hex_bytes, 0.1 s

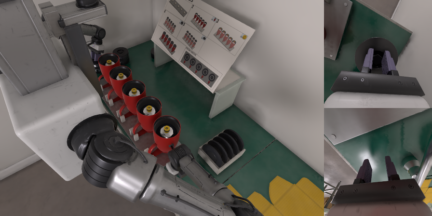R 72 890 342, 0 100 0, 88 0 47, 36. L -449 837 1113, -26 91 -32, -78 0 62, 25. Base. Camera 1691, 0 78 63, 100 0 0

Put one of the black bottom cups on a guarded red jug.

8008008008008008009D38587B67368397BD701FF7800800800
